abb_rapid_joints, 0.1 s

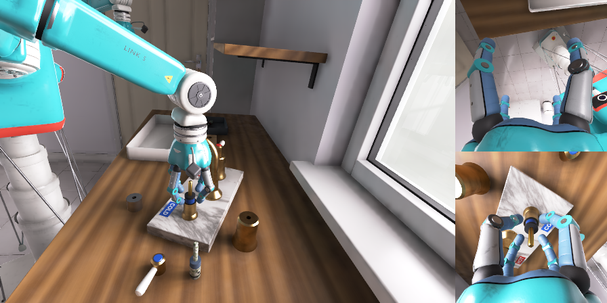R joints 81 120 -108 102 105 -62 -114, 260 -646 89, 0 -1 -100, -25 97 -1, 40, tips 0 -26 123, 27 0 123, 0 27 123, -26 0 123. L joints 108 42 -70 95 -68 98 -11, 412 74 298, 0 0 -100, 0 -100 0, 126, tips 0 73 123, 73 0 123, 0 -73 123, -73 0 123. Torso joints 404. Base. Camera 46 -966 379, 63 64 -44, 74 -67 9
T_ROB_R: MoveAbsJ [80.8,120.3,-107.8,101.7,105.5,-62.5,-113.9], vmax, fine, tool0;
T_ROB_R: g_MoveTo 39.6;
T_ROB_R: Set_thumb [0.0,-26.3,122.9];
T_ROB_R: Set_index [26.6,0.0,123.3];
T_ROB_R: Set_middle [0.0,26.7,123.1];
T_ROB_R: Set_ring [-26.3,0.0,123.5];
T_ROB_L: MoveAbsJ [108.2,42.2,-69.9,95.3,-67.7,97.7,-11.4], vmax, fine, tool0;
T_ROB_L: g_MoveTo 126.1;
T_ROB_L: Set_thumb [0.0,72.7,123.1];
T_ROB_L: Set_index [72.8,0.0,123.1];
T_ROB_L: Set_middle [0.0,-72.8,123.1];
T_ROB_L: Set_ring [-72.8,0.0,123.1];
Set_torso [403.6];
Set_base [0.0,0.0,0.0];

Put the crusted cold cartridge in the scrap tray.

T_ROB_R: MoveAbsJ [81.0,120.8,-107.0,101.9,105.4,-63.5,-113.8], vmax, fine, tool0;
T_ROB_R: Set_thumb [0.0,-26.0,123.6];
T_ROB_R: Set_index [26.7,0.0,122.7];
T_ROB_R: Set_middle [0.0,26.8,123.1];
T_ROB_R: Set_ring [-26.5,0.0,123.5];
Set_base [-0.1,0.0,0.0];
